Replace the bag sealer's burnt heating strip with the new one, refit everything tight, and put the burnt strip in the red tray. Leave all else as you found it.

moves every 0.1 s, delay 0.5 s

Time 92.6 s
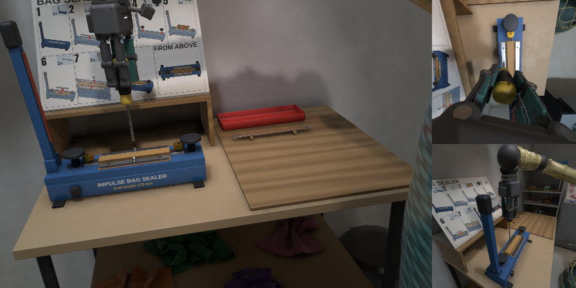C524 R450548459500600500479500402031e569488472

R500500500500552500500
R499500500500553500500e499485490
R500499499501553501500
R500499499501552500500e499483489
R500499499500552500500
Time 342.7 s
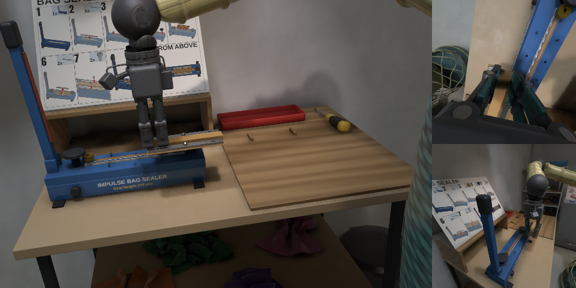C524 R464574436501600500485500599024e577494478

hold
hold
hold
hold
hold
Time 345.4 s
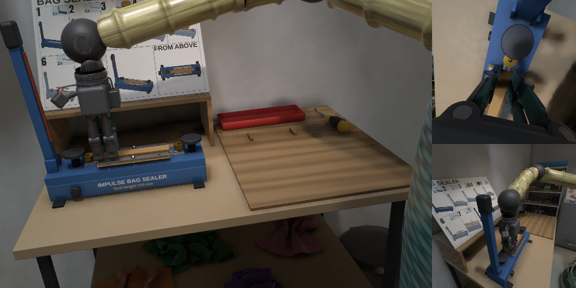C524 R436586450499600500486500599024e553504471

R500500500
R500501500
R500502500
R500503500
R500503499
R500501499
hold
R500500500
hold
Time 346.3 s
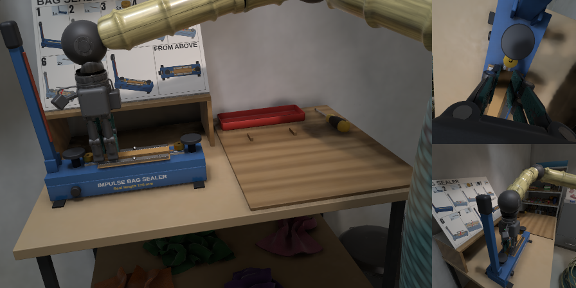C524 R436587450499600500486500599024e553505471

hold
hold
R500500500500500500510
R500500500500500500506
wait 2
R500499499
R500495499e501501501
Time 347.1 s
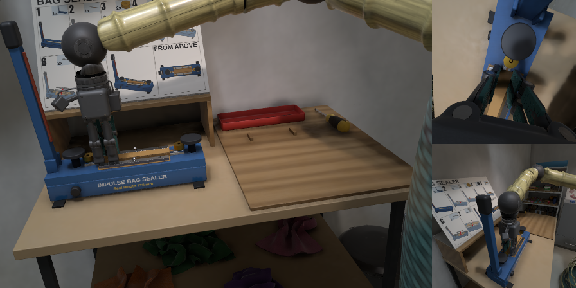C524 R436587450500600500486500599024e552505471

R500490500e502499501
R501483500500501500500e502492499
R503476501e505488499
R512473504500504500500e514486503
R523475508500507500500e524486508
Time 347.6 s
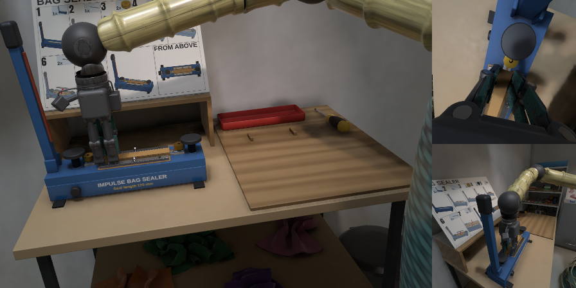C524 R436587450500600500486500599030e552505471

R538482513500511500500e537486513
R549489518500515500500e548488517
R555495520500517500500e554492518
R557499520499518499500e555494516
R558500520499518499500e556496514
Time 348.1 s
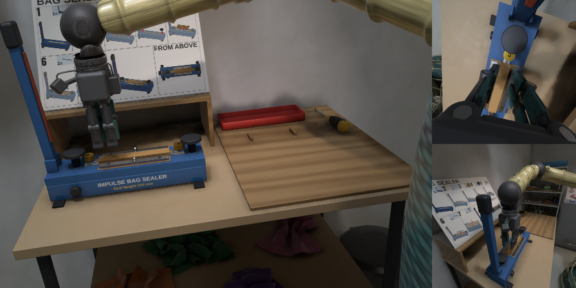C524 R439577451500600500489500599030e556500471

R558500521500518499500e557498512
R558500521500518499500e558500509
R558501521499518499500e559502507
R556500520499517500500e558504504
R557500521500518499500e559506502
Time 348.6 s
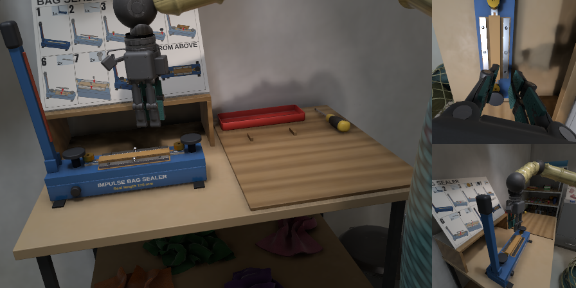C524 R465572460499600500517500599030e582495480

R558500521500518499500e559510500
R558500521500518499500e559510497
R558500520500518499500e558512494
R558500520500518499500e558516492
R558500521500518499500e556520490
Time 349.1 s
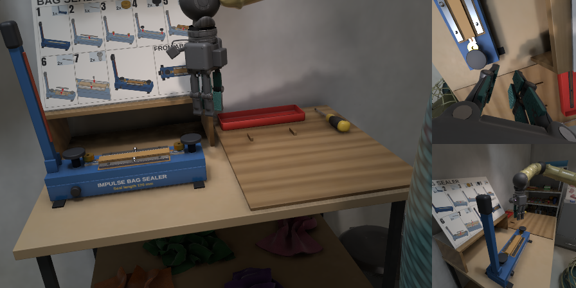C524 R496572472499600500548501588030e615495485

R557500521500518499500e555520487
R557500521500518499500e553524485
R557500520500517499500e553528483
R556505520500517499500e548530482
R553511520500517499530e544531481
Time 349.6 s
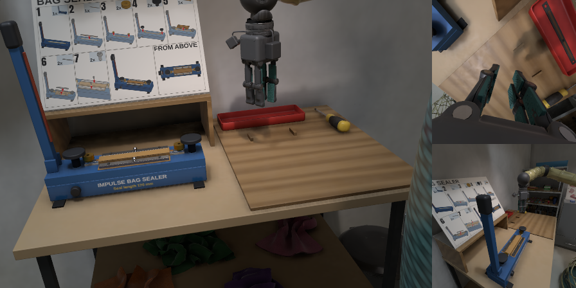C524 R528572484499600500575501566030e648502483

R548519517500515499500e536532482
R542525514500513499500
R530522511500509499500
R519516507500506499500
R508508503
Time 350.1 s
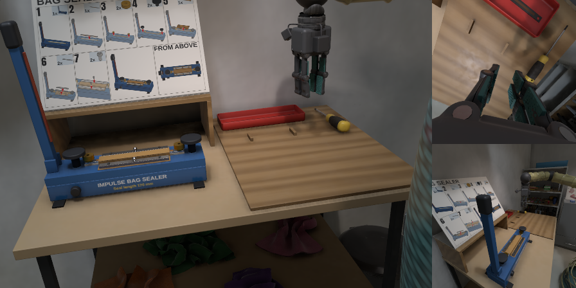C524 R560572496499600500593501537030e679517475

hold
hold
hold
hold
hold
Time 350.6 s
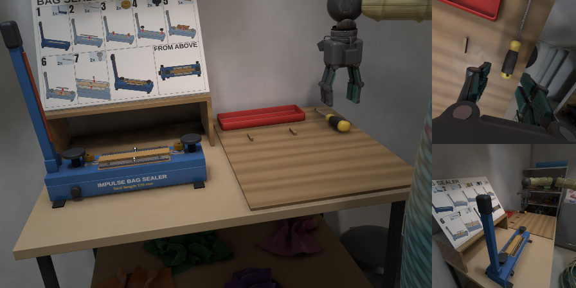C524 R579583503499600500599501517060e694531467

R500504502500500500496
R500509505
R499516509500499500500
R499521512500498500500
R500523511
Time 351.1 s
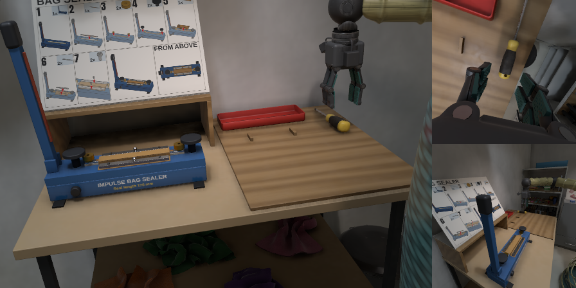C524 R580584503500600500599500516060e694531466

R500522507
R499518503501499500500
R500514500
R500509500
R500505500
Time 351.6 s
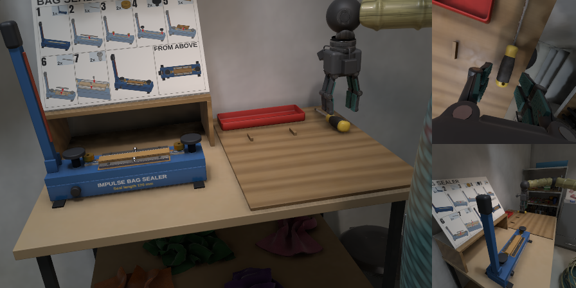C524 R580591507500600499598500518056e693531467

R499502499
hold
hold
R500500500500500500460
R500500500500500500460
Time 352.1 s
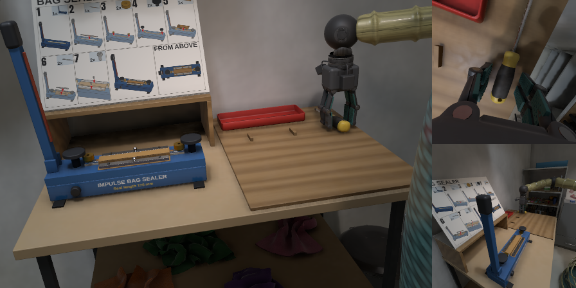C524 R580600510500600500598500519056e692531468

R500499499500500500460
R499499499500500500462
hold
hold
hold
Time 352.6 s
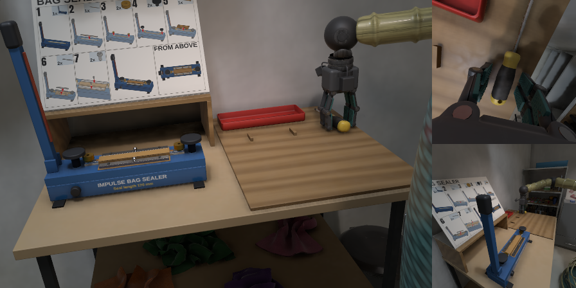C524 R580601510500600500598500519055e692531468

hold
hold
hold
hold
R500498499
hold
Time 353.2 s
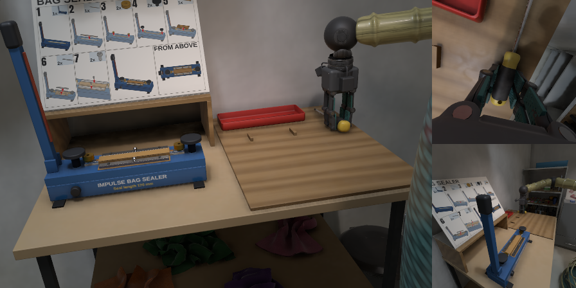C524 R580601510500600500598500519032e692531468

hold
R499499499
hold
R500498499
R500493499
R499485499500501500500
R497473497497503500500
R495464494493506501500
R489460487486512501500
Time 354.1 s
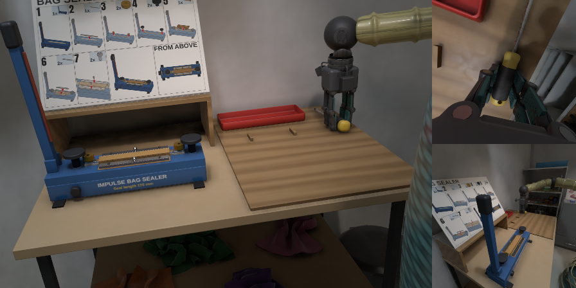C524 R580601509500600500598500519032e692531468

R483458481478518501500
R476460475471521502500
R471463469466521504500e485491509
R467467465463519508500
R464471463462517512500
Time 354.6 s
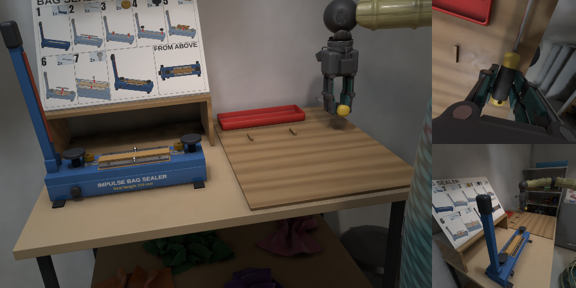C524 R578588507498600492599502512032e692530468

R463473462461515513500
R463476461460513514500
R464485463460510514500
R466496466462507515500
R468508469464505516500
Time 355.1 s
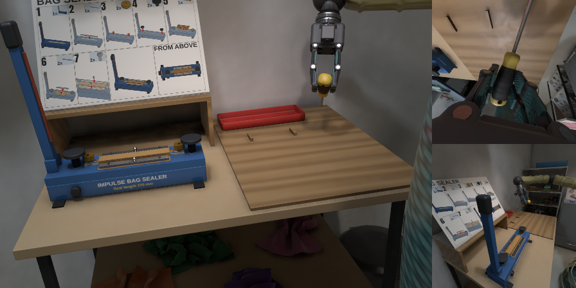C524 R564568492479578441596505473032e684523473

R472516472467504516500
R477519478474503514500e474508514
R484518485481503510500
R491515491489501505500
R497512495496500502500
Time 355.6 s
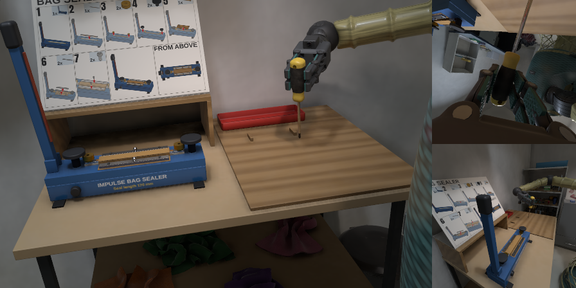C524 R544560472454514412589501454032e680526475

R499508498
R499505499
hold
hold
R500502499504500498500
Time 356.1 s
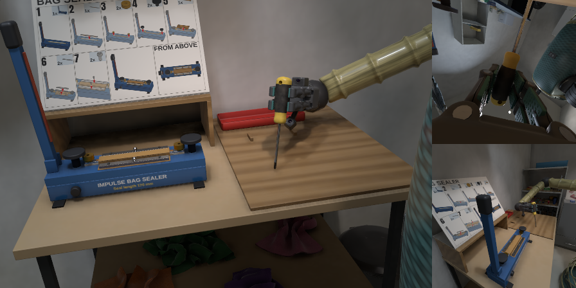C524 R535569463452474416587500451032e667531482

R500502499508500495500
R500501499515501491500
R500501499521500487500
R500502500524500485500
R500502501525500484500
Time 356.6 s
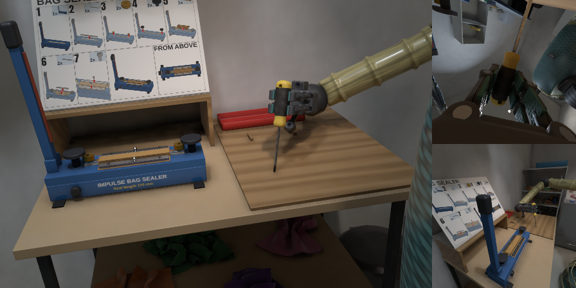C524 R535570463453473416587500451032e666532482

R501502500526500484500
R500503500526500485500
R499504499525500485500e502481496
R499505499525500485500
R499506499525500485500
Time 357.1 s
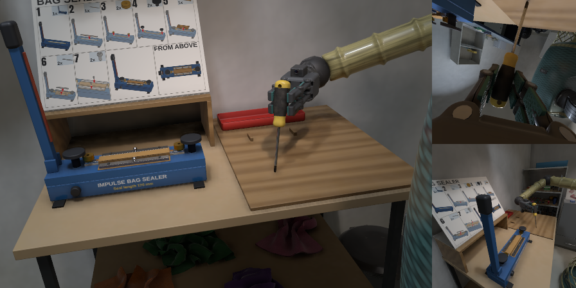C524 R535569462451508413587500450032e671526480

R498506498526500485500
R498507497526500484500
R498507497526501484500e481463498
R498508498525501485500
R499509498522500487500
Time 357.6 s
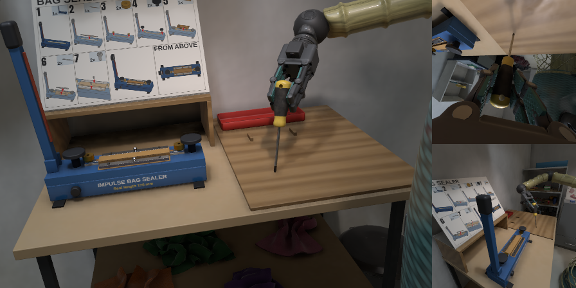C524 R535568462459557428587500451032e674515477

R499509497517500490500
R499509497512500492500
hold
hold
hold
